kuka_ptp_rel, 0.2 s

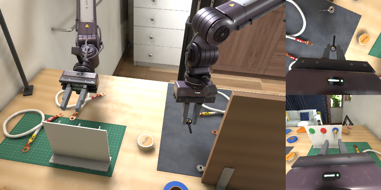R joints 65 46 -123 68 41 -16 -88, 693 -295 111, 95 20 -22, 21 -98 4, 32. L joints 78 8 -102 58 -66 -13 161, 591 41 70, 19 3 -98, 36 -93 4, 20. Torso joints 814. Camera 1093 41 555, -74 -22 -63, -30 95 2

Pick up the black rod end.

R: PTP_REL {A1 -0.83, A2 0.93, A3 -2.27, A4 0.61, A5 7.58, A6 6.46, A7 -9.16}
L: PTP_REL {A1 -3.47, A2 7.49, A3 8.37, A4 8.07, A5 3.14, A6 -0.38, A7 -0.56}
L: GRIP(0.3)
SET_torso({t1 1.1})
